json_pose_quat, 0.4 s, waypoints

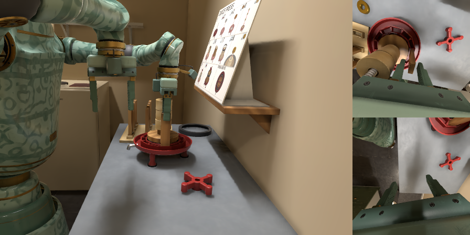R 394 -227 230, 4 -12 -99, 95 30 0, 76. L 536 -71 171, -1 -1 -100, 4 -100 1, 32. Base. Camera 485 -851 362, 10 96 -24, 99 -10 4
{"right": {"position": [0.394, -0.227, 0.230], "rotation": [0.050, 0.591, 0.804, -0.037], "gripper": 0.076}, "left": {"position": [0.536, -0.071, 0.171], "rotation": [0.003, 1.000, 0.018, -0.005], "gripper": 0.032}, "base": [0.000, 0.000, 0.000]}

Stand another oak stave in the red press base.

{"left": {"position": [0.535, -0.071, 0.184]}}
